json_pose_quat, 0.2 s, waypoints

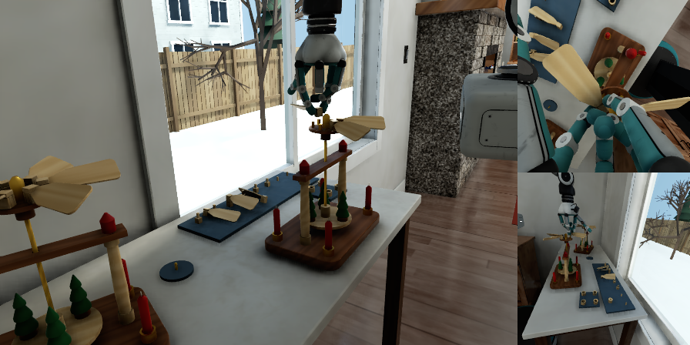R 439 -61 306, 4 -2 -100, -79 61 -4, 90, tips 0 -124 123, 10 -3 149, -8 -10 124, 13 -17 93, -15 -2 151. Base. Camera 178 709 423, 46 -83 -31, -88 -47 -5
{"arm": {"position": [0.439, -0.061, 0.306], "rotation": [0.013, -0.442, 0.897, -0.015], "gripper": 0.090, "thumb": [0.000, -0.124, 0.123], "index": [0.010, -0.003, 0.149], "middle": [-0.008, -0.010, 0.124], "ring": [0.013, -0.017, 0.093], "little": [-0.015, -0.002, 0.151]}, "base": [0.000, 0.000, 0.000]}

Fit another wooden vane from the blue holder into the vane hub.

{"arm": {"position": [0.438, -0.064, 0.302], "rotation": [0.051, -0.437, 0.898, -0.020], "index": [-0.002, -0.001, 0.144], "little": [-0.006, -0.002, 0.147]}}
